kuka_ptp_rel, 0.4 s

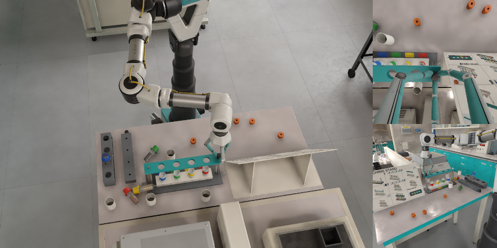R joints 76 34 -79 91 79 -91 11, 639 -140 177, 2 5 -100, 71 71 5, 15, tips 0 -12 198, 12 8 198, -13 8 198. Torso joints 491. Base. Camera 1296 -630 1624, -50 25 -83, 44 90 1

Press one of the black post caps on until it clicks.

PTP_REL {A1 0.30, A2 -0.14, A3 0.20, A4 -0.25, A5 0.25, A6 -0.35, A7 -0.13}
GRIP(0.5)
